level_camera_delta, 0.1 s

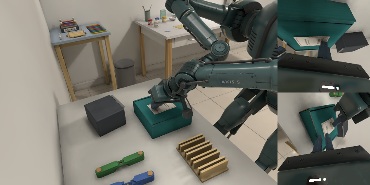R 126 406 599, -73 61 -32, -55 -80 -24, 12. L 26 420 547, -43 79 44, -88 -27 -39, 0. Base. Camera 494, -4 55 83, 100 7 0

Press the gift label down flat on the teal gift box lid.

R496482517500500500514 L511494505500500500500 B500500500
